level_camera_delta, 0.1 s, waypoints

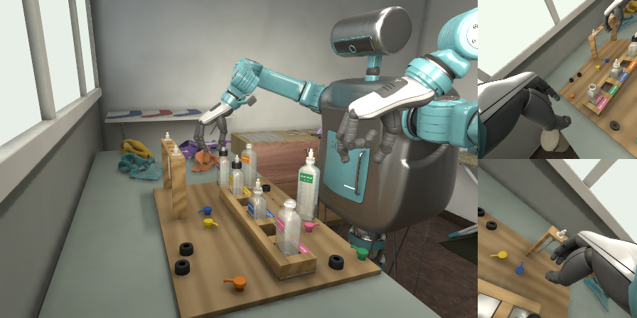R -78 225 894, 1 100 0, -98 1 -19, 24, tips 15 27 125, 24 66 125, 6 67 125. L 212 136 495, -1 98 21, 100 0 3, 25, tips 15 -19 124, 15 -74 125, 7 -44 74. Base. Camera 447, 0 28 96, 100 -2 0

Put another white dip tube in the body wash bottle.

R459488535501503500499t500500500i500500500m500500500 L500500500501501500499t500500500i500500500m500500499 B500499500
